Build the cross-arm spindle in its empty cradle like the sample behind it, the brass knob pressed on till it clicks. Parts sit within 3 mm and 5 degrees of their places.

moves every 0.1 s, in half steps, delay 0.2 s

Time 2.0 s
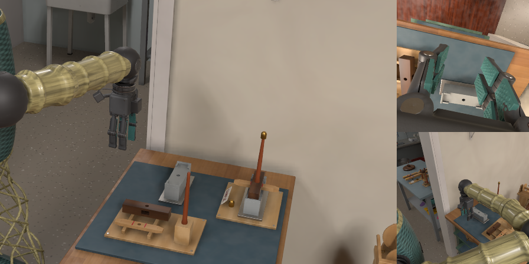C526 R464697633499600500529500596054e411624528

R539538410499494499500e466534458
R538536412499494499500
R536538413500494500500
R533534422500496500500
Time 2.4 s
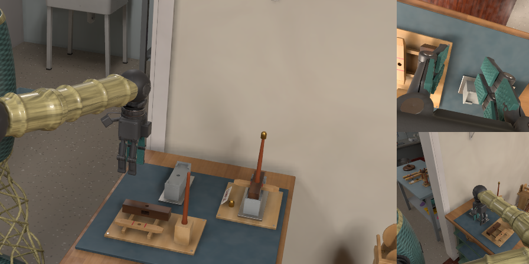C526 R472705613500600500525500597054e403632518

R529528434499496499500
R521518455
R514512471
R506508483
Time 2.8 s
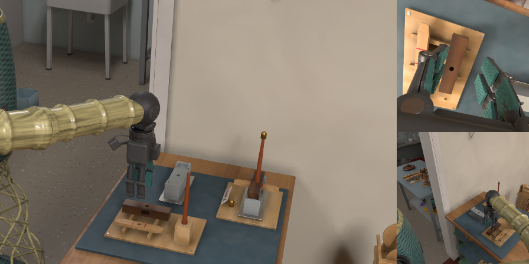C526 R479712597500600501522499598054e398637512

R503502494
hold
hold
hold
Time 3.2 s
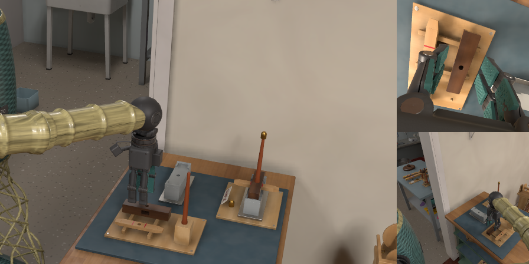C526 R481714594500600500522500598054e396638510

R500502500
R507510499
R514520498
R518532496
R517536498e514526506
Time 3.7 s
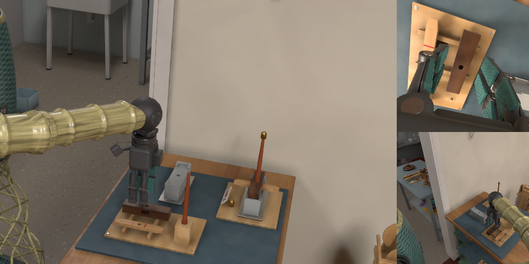C526 R481714594500600500522500598054e397639511

R510536499
R504530499500502500500
R500520500
R500510500
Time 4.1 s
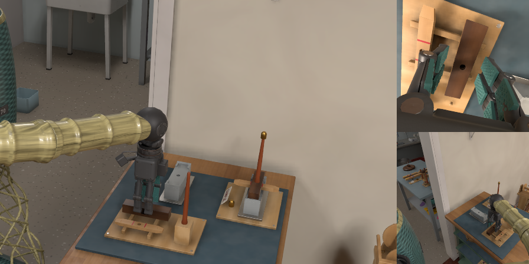C526 R485722594500600500522500598054e399643512

hold
hold
R500500500500500500465
hold
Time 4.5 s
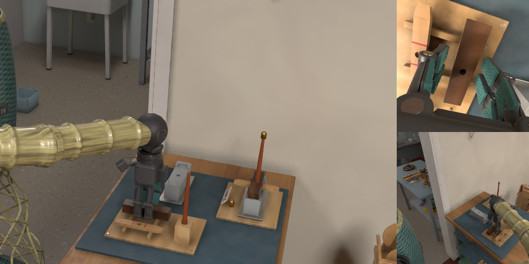C526 R485725594500600500522500597054e400645512

hold
hold
hold
hold
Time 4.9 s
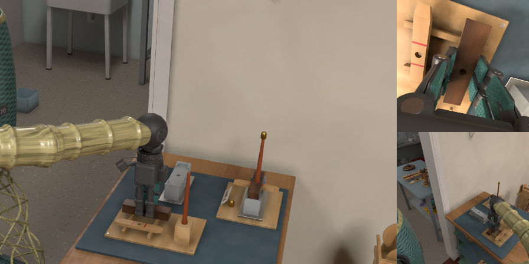C526 R485725594500600500522500597029e400645512

R501476504500504500500
R504456510500508500500
R509456521500520500500
R513470531500532500500
R517476536500536500500
